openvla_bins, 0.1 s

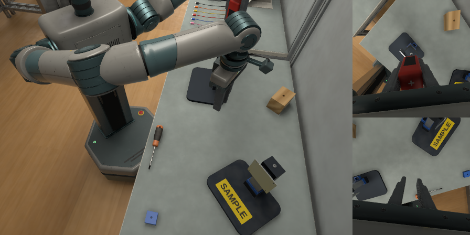R 144 -48 705, -1 56 83, -61 65 -45, 31. L 216 -372 825, 0 56 83, 70 59 -40, 42. Base. Camera 850, 1 -56 -83

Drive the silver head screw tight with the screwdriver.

128 128 128 128 128 128 61 128 129 129 128 128 128 63 128 128 128
